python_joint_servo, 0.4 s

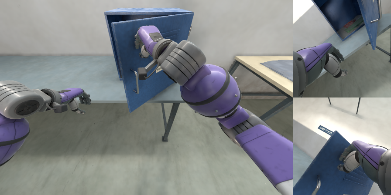R joints 81 23 -45 126 6 -68 45, 564 25 1171, 73 31 -61, 56 24 79, 15, tips 15 32 124, 21 62 125, 4 62 125, -12 62 122. L joints 34 52 2 135 43 -85 30, 454 278 963, 12 -1 -99, -99 6 -12, 33, tips 15 -23 124, 21 -71 125, 4 -72 125, -12 -72 121. Torso joints 422. Base. Head 0 45. Camera 171 0 1306, 71 0 -71, 0 -100 0
right.servo_j([1.408, 0.401, -0.786, 2.196, 0.098, -1.194, 0.791])
right.gripper.move(0.015)
right.move_thumb(0.015, 0.032, 0.124)
right.move_index(0.021, 0.062, 0.125)
right.move_middle(0.004, 0.062, 0.125)
right.move_ring(-0.012, 0.062, 0.122)
left.servo_j([0.586, 0.902, 0.043, 2.351, 0.748, -1.484, 0.520])
left.gripper.move(0.033)
left.move_thumb(0.015, -0.023, 0.124)
left.move_index(0.021, -0.071, 0.125)
left.move_middle(0.004, -0.072, 0.125)
left.move_ring(-0.012, -0.072, 0.121)
torso.move(0.422)
base.move(0.000, 0.000, 0.000)
head.move(-0.001, 0.784)

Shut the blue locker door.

right.servo_j([1.378, 0.447, -0.761, 2.294, 0.117, -1.242, 0.794])
right.move_thumb(0.015, 0.032, 0.125)
left.servo_j([0.587, 0.901, 0.042, 2.349, 0.748, -1.483, 0.518])
left.move_middle(0.004, -0.071, 0.125)
base.move(0.020, 0.015, -0.001)
